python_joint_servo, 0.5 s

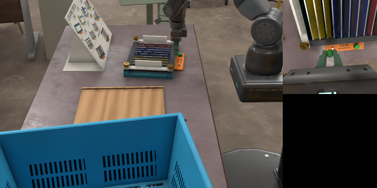R joints 25 43 105 1 31 -18, 397 -230 90, 0 1 -100, -13 -99 -1, 19. Torso joints 481. Base. Camera 516 1531 951, 2 -85 -53, -100 -1 -2
arm.servo_j([0.441, 0.758, 1.841, 0.014, 0.541, -0.320])
arm.gripper.move(0.019)
torso.move(0.481)
base.move(0.000, 0.000, 0.000)

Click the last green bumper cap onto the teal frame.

arm.servo_j([0.475, 0.876, 1.857, 0.001, 0.409, -0.352])
arm.gripper.move(0.000)
